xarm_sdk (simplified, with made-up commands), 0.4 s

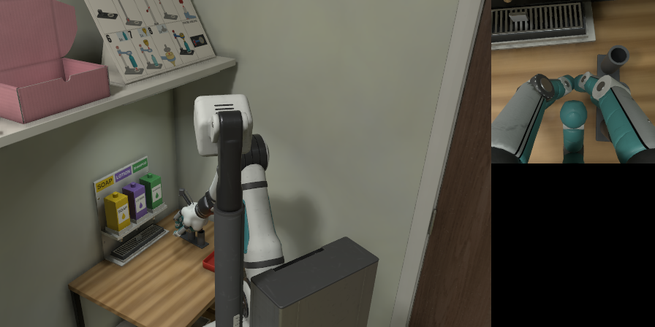R 678 -68 872, 65 24 -72, -35 -74 -57, 24, tips 0 -10 148, 10 -2 148, 17 23 146, 13 -17 93, -27 -9 147. Camera -601 530 1802, 74 -51 -43, -56 -83 2
arm.set_servo_cartesian([678.3, -68.2, 871.6, -141.6, -23.7, -42.8])
arm.set_gripper_position(127)
arm.move_thumb(0.0, -9.5, 147.5)
arm.move_index(10.3, -1.5, 147.8)
arm.move_middle(17.0, 23.1, 146.4)
arm.move_ring(12.7, -16.9, 93.2)
arm.move_little(-27.0, -9.1, 146.8)

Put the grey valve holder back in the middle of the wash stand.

arm.set_servo_cartesian([670.4, -113.5, 882.3, -148.4, -20.6, -42.5])
arm.set_gripper_position(121)
arm.move_thumb(0.0, -7.6, 147.1)
arm.move_index(7.2, -2.6, 146.9)
arm.move_middle(17.5, 23.7, 146.5)
arm.move_ring(12.7, -16.9, 92.9)
arm.move_little(-27.3, -9.3, 146.9)
